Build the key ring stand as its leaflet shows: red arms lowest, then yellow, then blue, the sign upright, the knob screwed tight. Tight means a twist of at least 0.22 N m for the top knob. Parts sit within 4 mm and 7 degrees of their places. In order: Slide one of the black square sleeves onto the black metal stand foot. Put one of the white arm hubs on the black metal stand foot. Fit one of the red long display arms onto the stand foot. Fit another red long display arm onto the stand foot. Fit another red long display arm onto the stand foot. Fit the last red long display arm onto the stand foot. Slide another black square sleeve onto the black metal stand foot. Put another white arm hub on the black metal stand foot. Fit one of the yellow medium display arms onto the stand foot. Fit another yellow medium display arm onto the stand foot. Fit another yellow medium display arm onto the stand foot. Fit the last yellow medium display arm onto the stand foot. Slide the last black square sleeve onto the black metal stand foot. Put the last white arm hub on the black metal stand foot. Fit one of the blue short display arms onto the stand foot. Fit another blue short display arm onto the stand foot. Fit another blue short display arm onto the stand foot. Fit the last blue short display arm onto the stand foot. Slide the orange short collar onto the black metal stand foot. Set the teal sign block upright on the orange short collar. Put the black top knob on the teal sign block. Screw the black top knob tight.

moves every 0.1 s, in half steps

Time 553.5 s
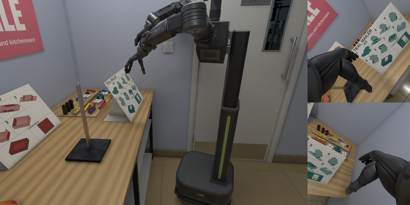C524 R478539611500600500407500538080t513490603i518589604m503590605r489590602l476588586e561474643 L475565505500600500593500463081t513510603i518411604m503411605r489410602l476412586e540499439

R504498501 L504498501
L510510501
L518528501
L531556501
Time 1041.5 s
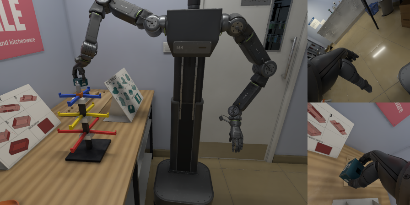C524 R392576503500600500414500551052t514506605i518570605m504570606r492534555l482533550e433474532 L615671472500600500514500599081t513510603i518411604m503410605r489410602l476412586e656563502

B549498518
B542498516
B531498512
B517499506
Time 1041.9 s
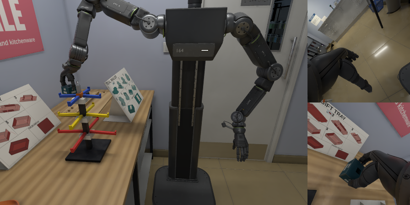C524 R390576475501600501411500546052t514506605i518570605m504570606r492534555l482533550e429473508 L614671455500600501509499600081t513510603i518411604m503410605r489410602l476412586e653563489

hold
hold
hold
hold
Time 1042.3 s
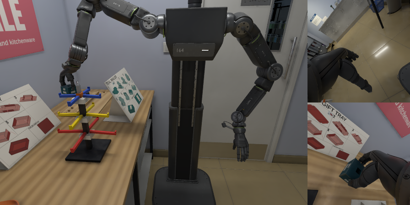C524 R390576475500600500411500546052t514506605i518570605m504570606r492534555l482533550e429473507 L614671456500600500509500600081t513510603i518411604m503410605r489410602l476412586e653563488

hold
hold
hold
hold
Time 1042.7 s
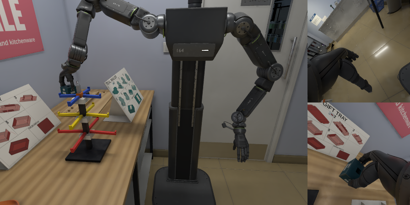C524 R390576474500600500411500546052t514506605i518570605m504570606r492534555l482533550e429473507 L614671455500600500509500600081t513510603i518411604m503410605r489410602l476412586e653563488

hold
E492501
E468503
E437506
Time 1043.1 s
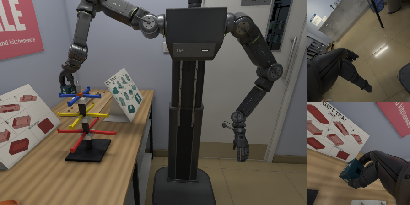C524 R390576474500600500411500546052t514506605i518570605m504570606r492534555l482533550e429473507 L614671455500600500509500600081t513510603i518411604m503410605r489410602l476412586e653563488

E413509
E409509
E428507
hold
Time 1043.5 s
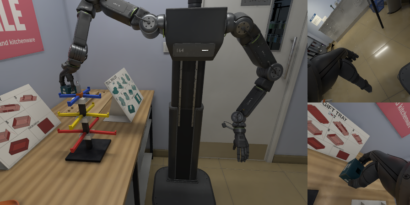C524 R390576474500600500411500546052t514506605i518570605m504570606r492534555l482533550e429473507 L614671455500600500509500600081t513510603i518411604m503410605r489410602l476412586e653563488

hold
hold
hold
hold
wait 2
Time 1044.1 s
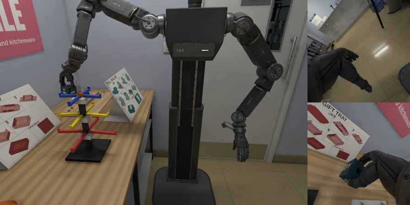C524 R390576474500600500411500546052t514506605i518570605m504570606r492534555l482533550e429473507 L614671455500600500509500600081t513510603i518411604m503410605r489410602l476412586e653563488

R506480494498494500500
R510458488494488502500
R514432478490478504500
R520414470486470504500
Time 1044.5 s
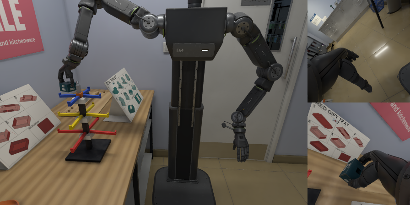C524 R391570472499600497408501539052t514506605i518570605m504570606r492534555l482533550e432469508 L614671455500600500509500600081t513510603i518411604m503410605r489410602l476412586e653563488

R524406462486462504500
R526404454488458504500
R532410444494456504500
R540416432498460504500
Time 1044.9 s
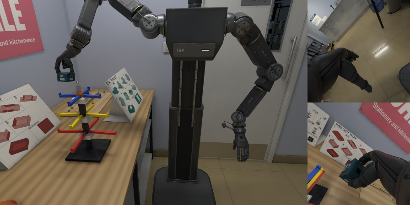C524 R395555464498600491402500518052t514506605i518570605m504570606r492534555l482533550e440460513 L614671455500600500509500600081t513510603i518411604m503410605r489410602l476412586e653563488

R552426420504468502500e520478502
R562440410508476500500e498498492
R564458412512486498500e482510474
R558476420512494496500
